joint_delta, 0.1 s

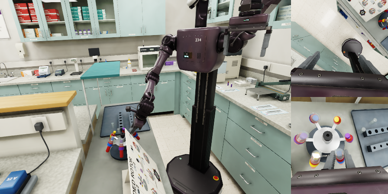R joints 32 10 -49 66 -3 -95 82, 564 -154 139, 16 -51 -85, -68 -68 28, 24. L joints -7 144 20 100 -84 54 117, 421 355 608, 0 0 -100, 0 -100 0, 110. Torso joints 942. Base. Camera 1098 518 684, -66 -66 -36, -70 72 -5

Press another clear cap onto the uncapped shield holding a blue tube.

R497500509499498506496491 B500500500
